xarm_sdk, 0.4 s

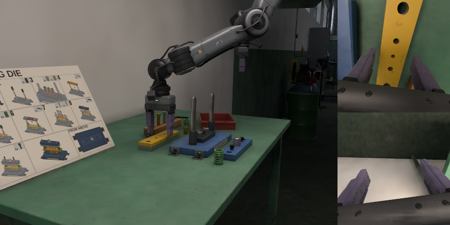R 245 -306 1067, 0 0 -100, 0 100 0, 94. L 465 552 896, 1 0 -100, 98 -21 0, 66. Base. Camera 139 1605 1160, 27 -95 -18, -96 -27 0
right.set_servo_cartesian([245.0, -306.2, 1066.7, -180.0, 0.0, 180.0])
right.set_gripper_position(850)
left.set_servo_cartesian([464.9, 552.4, 895.5, 179.7, -0.3, 77.9])
left.set_gripper_position(596)
base.move(0.0, 0.0, 0.0)

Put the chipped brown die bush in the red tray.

right.set_servo_cartesian([244.9, -306.2, 1066.8, -180.0, 0.0, 180.0])
left.set_servo_cartesian([422.8, 549.8, 945.6, 180.0, -0.2, 81.2])
left.set_gripper_position(280)
base.move(0.0, 0.1, 0.0)
